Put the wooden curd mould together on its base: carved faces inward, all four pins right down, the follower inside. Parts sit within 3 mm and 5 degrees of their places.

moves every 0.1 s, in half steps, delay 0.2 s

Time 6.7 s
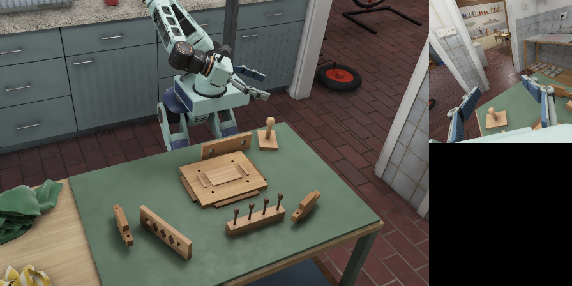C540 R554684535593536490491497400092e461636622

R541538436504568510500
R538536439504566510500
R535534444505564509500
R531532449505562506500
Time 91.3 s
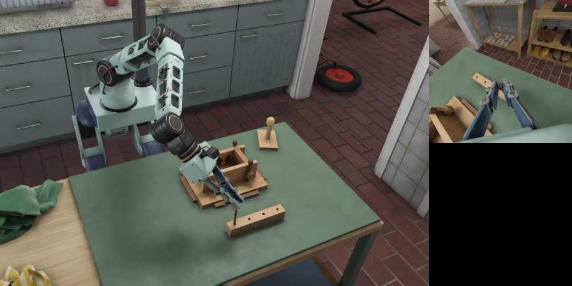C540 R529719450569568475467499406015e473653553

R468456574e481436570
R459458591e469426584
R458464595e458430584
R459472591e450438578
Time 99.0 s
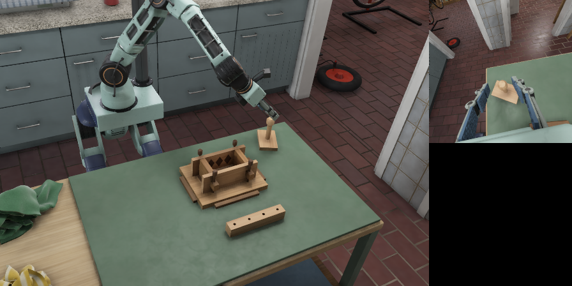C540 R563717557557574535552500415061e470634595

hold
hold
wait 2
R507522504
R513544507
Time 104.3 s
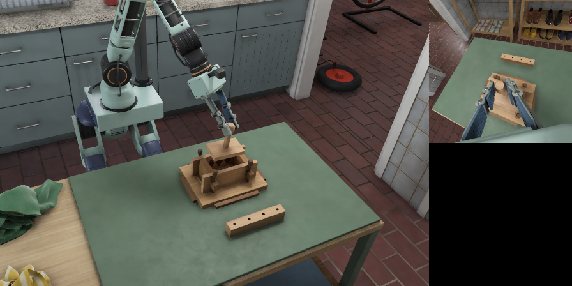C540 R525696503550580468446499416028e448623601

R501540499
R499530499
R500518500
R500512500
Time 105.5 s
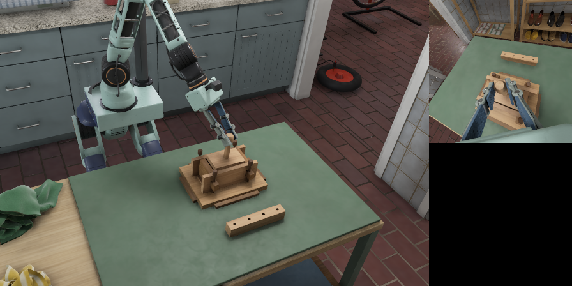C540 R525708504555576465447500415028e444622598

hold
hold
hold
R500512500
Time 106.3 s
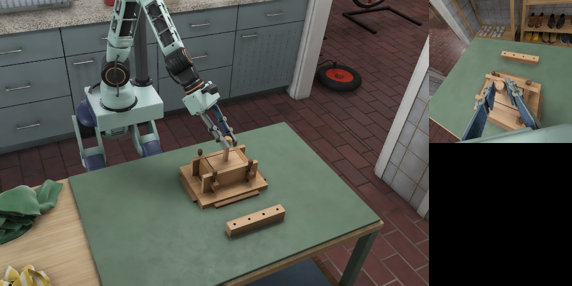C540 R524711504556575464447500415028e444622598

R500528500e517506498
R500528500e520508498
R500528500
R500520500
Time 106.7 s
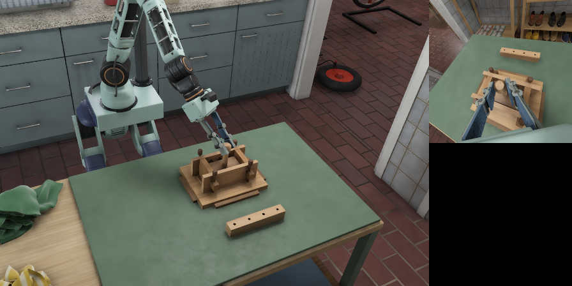C540 R524719504556575464447500415028e449624596

R499512501
hold
hold
hold
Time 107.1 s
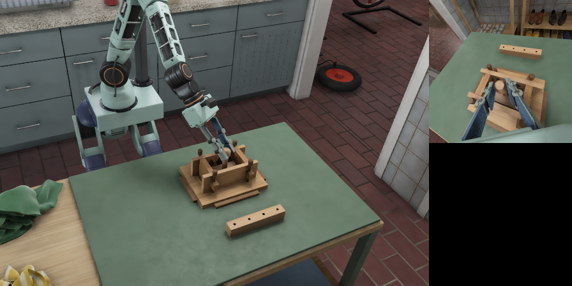C540 R524722504556575464447500415028e450624596

R500500500500500500521
hold
R500498500
R501496499
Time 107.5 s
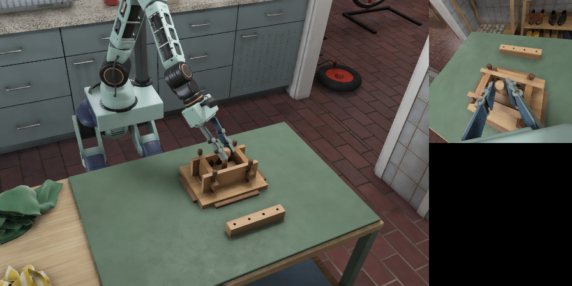C540 R524722504556575464447500415038e450624596

R501494499
R499490501500500500533
R493474504
R487456507
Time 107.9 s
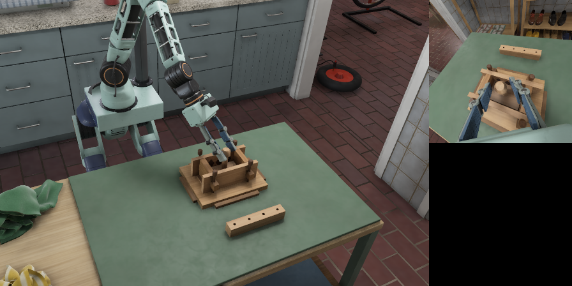C540 R524721504556575464447500415055e449624596

R481434512
R477420516
R477428514
R480446508
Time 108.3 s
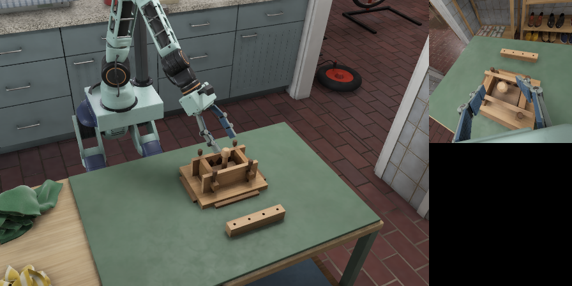C540 R520708507557574464447500415083e434620597

R484450507
R484448507
R487456507499500501500
R493472504
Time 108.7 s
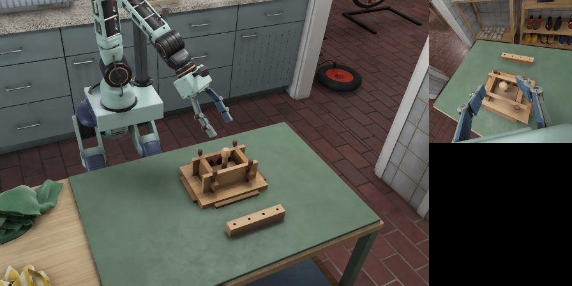C540 R517697509557574464447500415083e418620592

hold
R500498500
hold
hold
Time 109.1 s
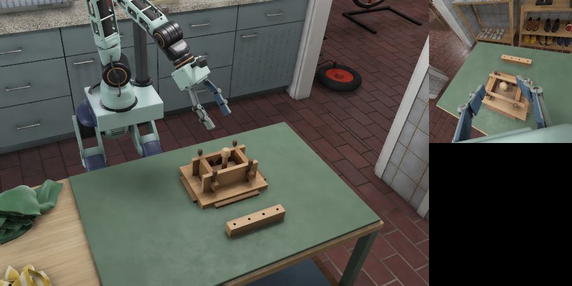C540 R516692509556575464447500415083e413620592

hold
hold
hold
hold
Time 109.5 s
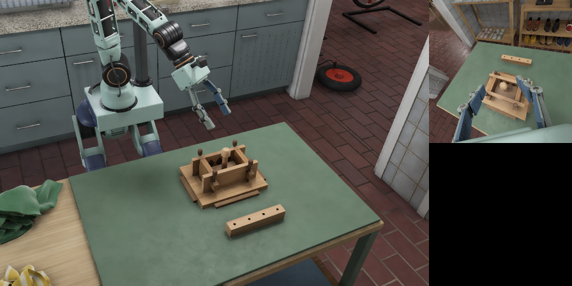C540 R516692509556575464447500415083e413620592

hold
hold
hold
hold
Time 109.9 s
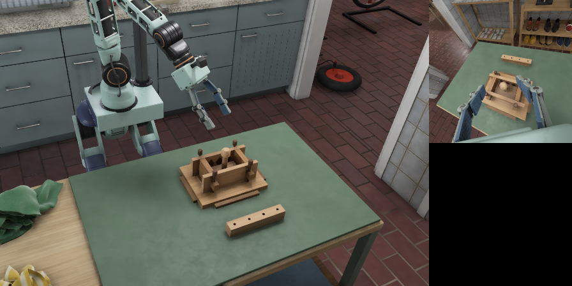C540 R516692509556575464447500415083e413620592

done
